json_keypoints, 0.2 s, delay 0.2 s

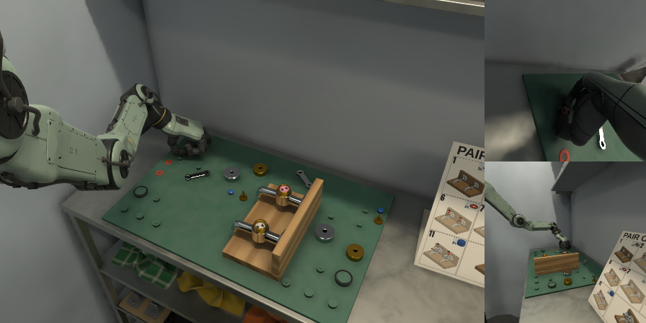R 644 319 9, 0 0 -100, 77 -64 0, 11, tips 22 35 129, 24 78 130, 8 53 89, -13 49 80. Base. Camera 7 -443 841, 56 49 -66, 64 -77 -3
{"arm": {"points": [644.6, 319.9, 128.5, 632.0, 329.3, 8.5, 656.2, 309.2, 8.5], "thumb": [22.3, 34.8, 128.7], "index": [23.6, 78.2, 130.2], "middle": [8.3, 52.6, 89.1], "ring": [-13.4, 48.6, 79.9]}, "base": [0.0, 0.0, 0.000]}

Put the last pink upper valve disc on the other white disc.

{"arm": {"points": [644.4, 319.6, 128.7, 634.4, 327.0, 8.7, 653.5, 311.1, 8.7], "thumb": [22.3, 37.6, 128.7], "index": [23.6, 73.0, 130.2], "middle": [8.3, 52.6, 89.2], "ring": [-13.4, 48.6, 80.0]}, "base": [0.2, 0.0, 0.000]}
